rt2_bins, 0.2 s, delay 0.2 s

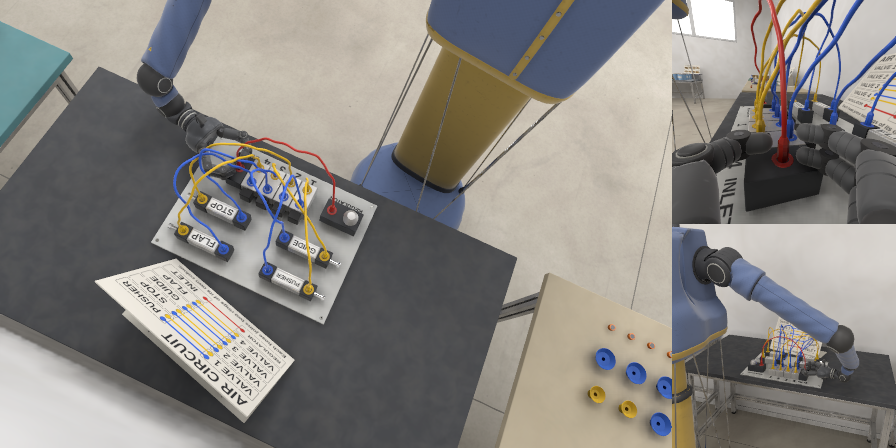R 574 -444 75, 13 99 -8, 99 -13 0, 27, tips 0 -25 158, 15 23 160, -15 26 161. Base. Camera 977 -18 1251, -33 -9 -94, -53 84 10

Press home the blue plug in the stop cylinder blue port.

0 125 102 137 128 128 128 211 128 128 128 128 128 128 128 126 127 128 128 128
